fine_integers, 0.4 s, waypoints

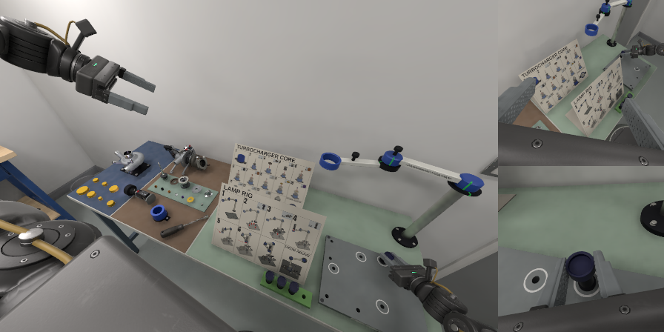R 660 -301 67, 75 45 -48, 52 -86 0, 32. L 401 496 645, 58 -60 -55, -75 -65 -9, 110. Base. Camera 123 41 823, 65 36 -67, 49 -87 0
65996,-30063,6733,-23989,-6678,-14240,3174,40088,49588,64479,22622,-11030,12692,11000,0,0,0

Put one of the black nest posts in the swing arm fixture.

66000,-30066,6633,-23980,-6739,-14193,5374,40118,49580,64478,22626,-11036,12697,11000,29,0,3
